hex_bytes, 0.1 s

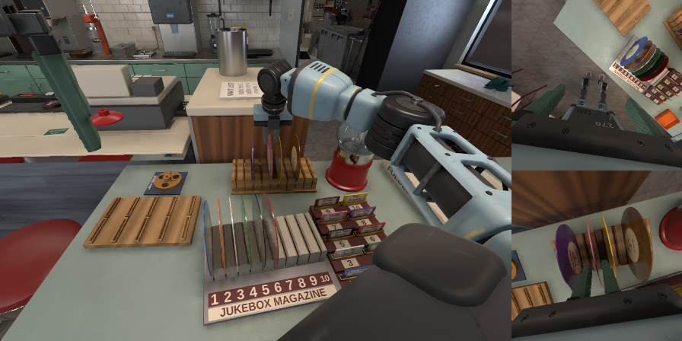R 49 360 619, 0 98 20, 100 0 4, 20. L -193 89 130, 0 100 0, 85 0 53, 110. Base. Head -32 38. Camera 554, 0 62 79, 100 0 0

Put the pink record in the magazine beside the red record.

7F980381F800800800D22800800800800800800000800800800800800
